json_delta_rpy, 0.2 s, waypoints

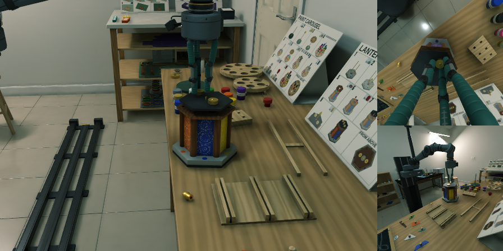R 693 199 1010, 0 0 -100, -15 99 0, 25. Base. Camera 569 -766 1360, 9 90 -43, 100 -10 0

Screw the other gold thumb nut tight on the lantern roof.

{"arm": {"position": {"x": -1.0, "y": 0.1, "z": 0.0}, "rotation": {"roll": 0.5, "pitch": 0.1, "yaw": -28.0}, "grip": 0.15}, "base": {"forward": 0.0, "left": 0.1, "turn_left": 0.0}}
